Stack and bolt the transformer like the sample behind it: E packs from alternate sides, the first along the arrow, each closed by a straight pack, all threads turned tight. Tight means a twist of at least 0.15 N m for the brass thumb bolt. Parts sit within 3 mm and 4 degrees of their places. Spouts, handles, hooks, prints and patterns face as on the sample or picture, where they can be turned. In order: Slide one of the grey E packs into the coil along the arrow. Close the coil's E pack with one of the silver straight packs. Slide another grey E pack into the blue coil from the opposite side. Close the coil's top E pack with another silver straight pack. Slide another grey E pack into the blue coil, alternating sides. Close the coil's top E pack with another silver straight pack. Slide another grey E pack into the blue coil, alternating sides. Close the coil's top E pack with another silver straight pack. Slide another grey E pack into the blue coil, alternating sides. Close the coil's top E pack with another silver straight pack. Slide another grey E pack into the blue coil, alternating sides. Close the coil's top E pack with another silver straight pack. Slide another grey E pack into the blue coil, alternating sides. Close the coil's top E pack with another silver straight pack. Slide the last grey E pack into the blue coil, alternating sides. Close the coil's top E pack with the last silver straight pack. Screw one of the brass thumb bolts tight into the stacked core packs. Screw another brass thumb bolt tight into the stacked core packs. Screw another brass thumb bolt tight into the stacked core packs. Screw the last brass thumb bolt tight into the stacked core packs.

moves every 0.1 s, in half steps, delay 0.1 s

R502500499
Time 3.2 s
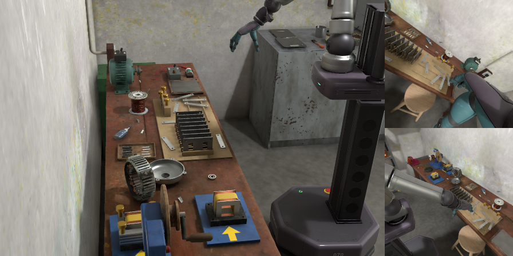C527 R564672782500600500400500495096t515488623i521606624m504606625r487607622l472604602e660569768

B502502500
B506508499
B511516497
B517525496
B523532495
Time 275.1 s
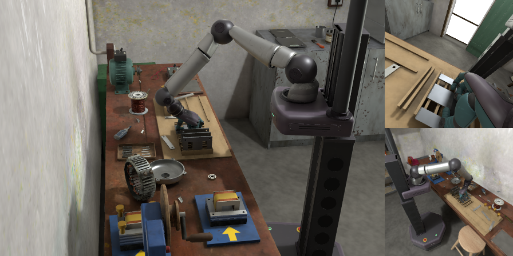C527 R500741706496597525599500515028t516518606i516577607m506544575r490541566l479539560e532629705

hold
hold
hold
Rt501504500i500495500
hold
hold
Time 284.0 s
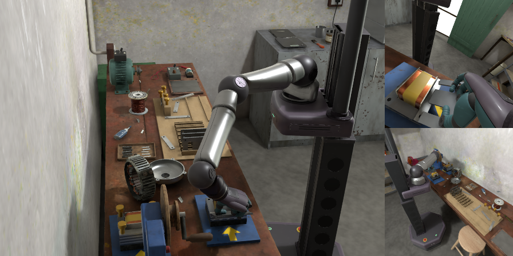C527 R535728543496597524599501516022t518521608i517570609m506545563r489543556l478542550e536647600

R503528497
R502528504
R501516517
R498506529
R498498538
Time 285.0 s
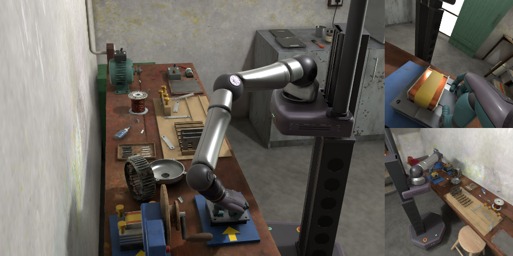C527 R534734550495597524599501516021t518521607i517571609m506545563r489543556l478542550e532647605

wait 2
R503498501t501512496i502489496
Rt500499500i500499500
R503496501t500498500i500502500
R502494504t499495500i499505500
R502492504i499507500m500500501r500499501l500499501
R501492502t499499499i499504499m500499505r500498503l501498503
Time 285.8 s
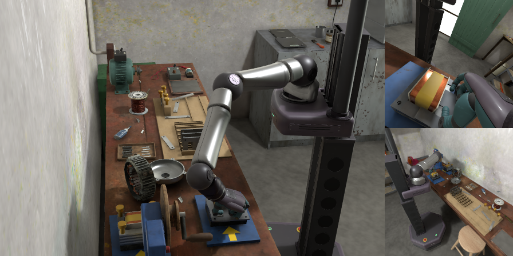C527 R534734550495597524599501516027t517518608i517574609m506545563r489543556l478542551e532647606

R502486499497500499500i500501499m500500506r501496505l501497504
R502482495493500499500i500499499m500500506r500498506l501499504e494496507
R504486476484500499500m500500505e494502507
R509496456476500496500m500499505r500500502l500500502
R511510447471502494500r500500502l500500502
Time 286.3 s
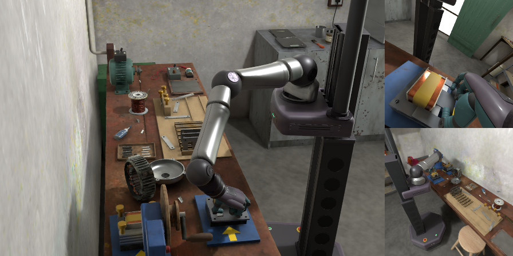C527 R534732547496598518599501516027t517518607i516576608m506544572r490540563l478540556e531646607

R510520449471502494500r500500502
R507522468476502496500r500500502l501500502
R503520488484500499500r500500502
R501514511
R497506528l500500501
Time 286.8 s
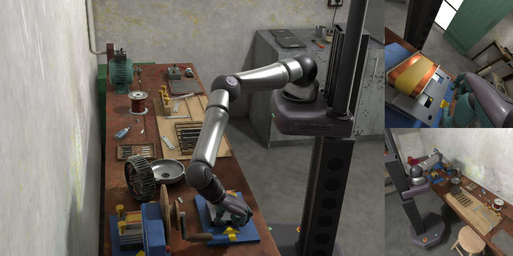C527 R535736539500600501599500515027t517518607i516576608m506544574r490540566l479539558e530649608

R495500537
R497498541
R497498541
R499498536
R500498524t499501500
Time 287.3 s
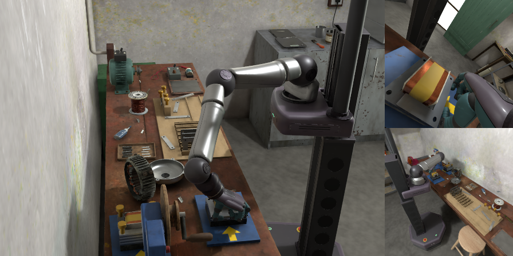C527 R534737546500600500599500516027t517518607i516576608m506544574r490540566l478539559e526647615

R501496511
R503486492
R504472480
R505448482
R503426492t501500500
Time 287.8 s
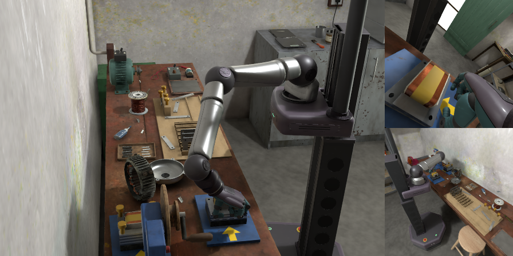C527 R534734546500600500599500515026t516519607i516576608m506544574r490540566l478539559e525645616

R502408499
R503406501
R503432501
hold
hold
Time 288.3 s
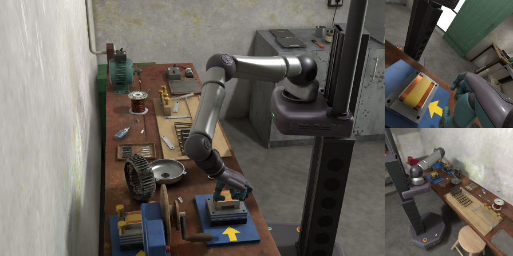C527 R534717545500600500599500516026t517519607i516576608m506544574r490540566l478539559e526635617

hold
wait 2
R499498518497504499500t500504500i500495500
R496498539495512498500
R489498578489522494500t500504500i501495500e462480605
R485498610483534492500i500496500e457474652
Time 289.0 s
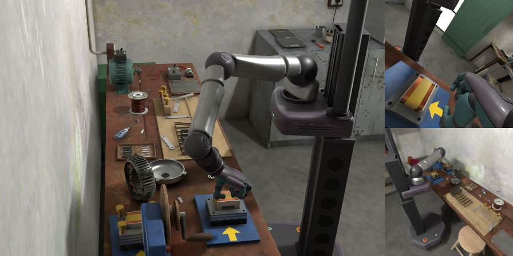C527 R534716547501600499599499513021t517522607i517572608m506544574r490540566l478539559e524633621

R479498642480544489500i500497500e462476696
R478498658478554486500t500502500
R478496664477558484500t500500499i500498499
R477492667476564482500t501506498i502493497m500500498r500500498l501500499
R477486667477566480500t500501499i500497499m500500501r500500499l501500500
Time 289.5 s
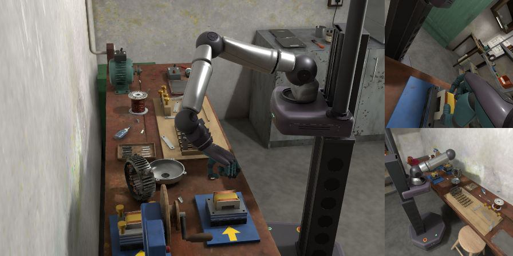C527 R529716576506598483597491479016t516525606i517568608m506544574r490540566l478539559e518628663

R476482667479570479500t501506498i501495498m500500498r500501498l500500499
R477482667483574477500t500499501i499504501m500500501r500500501l500500501
R477484667488576479500
R480488663493578481500i499504502
R480492659499580483500
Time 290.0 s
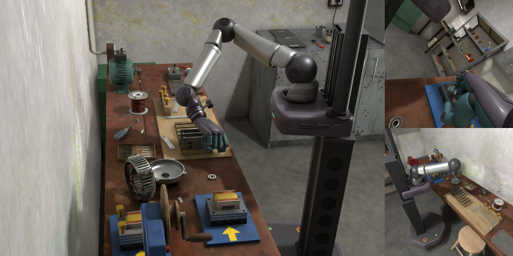C527 R523713612507593465570470435012t517528606i518566607m506543574r490540566l479539559e537628711

R480498652505582487500
R480504648509584491500
R482508643516586497500
R485512639521586502500
R485514635523586507500
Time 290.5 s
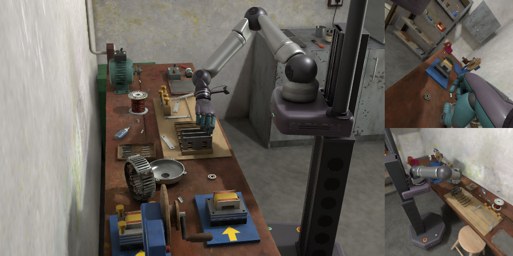C527 R517712647493594468514469406014t517527606i517567608m506543574r490540566l479539559e570622734

R486514632525588511500
R484512628525588517500
R486510628525586521500
R485504626524584524500
R482498625521584526500
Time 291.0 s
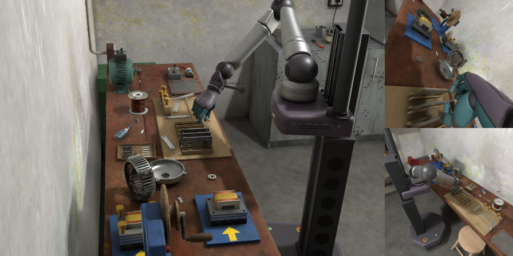C527 R512716678472596498452484414014t517527606i517567608m506543574r490540566l479539560e596613736

R482494625517580527500
R482490623511578528500e575562519
R480486624505574526500
R479484626498570525500
R477484627492568521500e539560513
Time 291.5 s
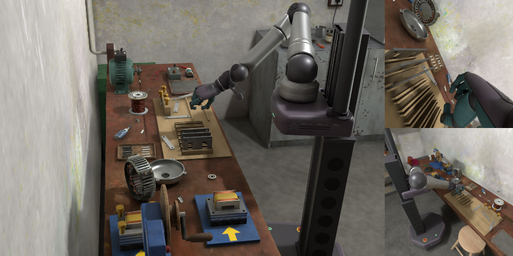C527 R508714707462588529413478455014t517527606i517567608m506543574r490540566l479539560e613621739

R478486629487566519500e525550511
R477488632482564513500e503528507
R476492634477562506500e480506505
R475498637472562502500e460486503
R473502638468560497500e443468500
